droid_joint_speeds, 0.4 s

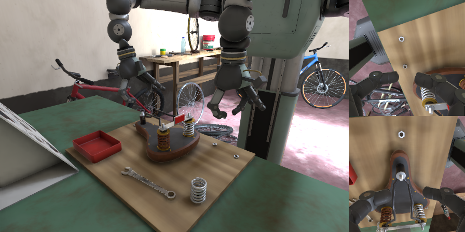R joints 106 62 -115 113 -70 15 -38, 449 -283 135, -9 24 -97, -100 0 9, 42, tips 0 -30 129, 23 102 129, 0 29 131, -23 100 131. L joints 107 16 -109 115 -70 13 -15, 403 34 146, -8 1 -100, 92 -39 -8, 21, tips 0 20 129, 23 -100 131, 0 -19 131, -23 -103 129. Torso joints 763. Base. Camera 891 248 368, -70 -59 -40, -65 76 0

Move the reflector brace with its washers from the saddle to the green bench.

[-0.15, 0.06, 0.08, -0.01, 0.31, 0.16, -0.12, 0.58, 0.000, 0.000, 0.003, 0.000, 0.000, 0.000, 0.000, 0.003, 0.005, 0.000, 0.000, 0.000, 0.18, -0.64, -0.18, -0.67, 0.19, 0.24, -1.97, 0.84, 0.000, 0.000, 0.000, 0.000, 0.004, 0.004, 0.000, 0.000, 0.000, 0.000, 0.000, 0.000, 0.001, 0.000, 0.000, 0.000]
